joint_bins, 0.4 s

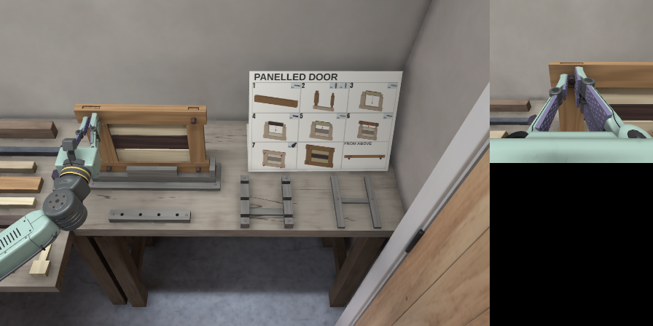R joints -64 87 83 123 -10 -50 101, 870 -25 262, 98 -18 -3, -18 -98 0, 11. Torso joints 618. Base. Camera 105 -246 1078, 58 -13 -81, -18 -98 2

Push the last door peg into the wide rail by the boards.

131 132 128 122 120 130 129 0 128 128 128 128
